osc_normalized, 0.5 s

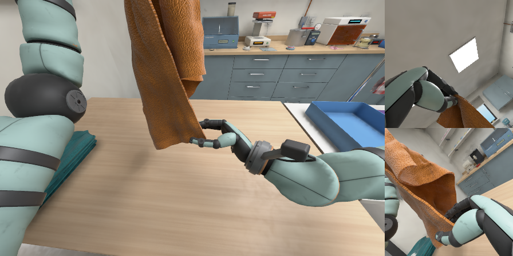R 446 27 229, -9 100 0, 100 9 0, 21, tips 13 21 105, 18 54 106, 3 55 105. L 523 107 611, -29 -94 -17, 5 17 -99, 0, tips 12 -35 104, 18 -44 106, 3 -47 104. Base. Head 6 24. Camera 249 9 423, 74 9 -67, 9 -100 -3

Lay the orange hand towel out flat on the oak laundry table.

[0.000, 0.000, 0.000, 0.000, 0.000, 0.000, 0.95, 0.001, 0.044, 0.000, 0.000, -0.057, -0.001, 0.000, -0.046, 0.001, 0.000, 0.000, 0.000, 0.000, 0.000, 0.000, 1.00, 0.000, 0.000, 0.000, 0.000, 0.000, 0.000, 0.000, 0.000, 0.000, 0.000, 0.000, 0.000, 0.000, 0.000]
